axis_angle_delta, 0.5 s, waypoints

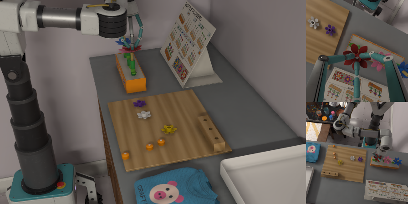R 485 90 1005, 1 0 -100, 0 100 0, 16, tips 0 -13 198, 13 7 199, -13 7 199. Base. Camera 402 -1555 1709, 8 85 -52, 99 -13 -5

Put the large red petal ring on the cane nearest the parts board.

position: -0.4 0.4 -0.3; rotation: 0.85 0.52 0.08 0.3; gripper: 0.1; thumb: 0.0 1.0 -0.3; index: -1.3 -0.5 -0.4; middle: 1.4 -0.9 -0.5
base: 0.0 0.0 0.0
